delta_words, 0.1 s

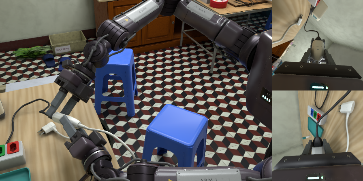R -223 518 591, -52 57 -64, 38 82 42, 36. L -173 515 550, -58 -13 81, -40 -81 -42, 44. Camera 655, 0 59 81, 100 0 0

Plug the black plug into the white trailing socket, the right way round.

R right 11 up 3 near 10 tipnear 1 ccw 2 close 10 L left 4 away 9 tipaway 0 close 10
